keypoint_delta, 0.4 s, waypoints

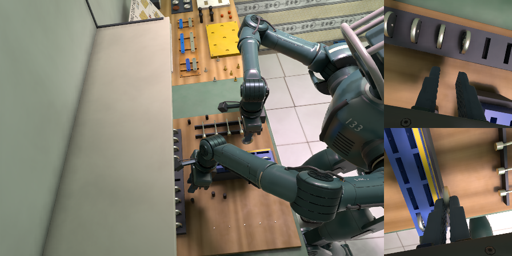R 95 824 628, -5 100 0, -7 0 100, 6. L -98 872 484, -39 92 -3, -6 0 100, 22. Base. Camera 969, -8 77 63, 99 11 0

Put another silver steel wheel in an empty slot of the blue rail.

R541503470511500506512500493 L461514518494497501494498501
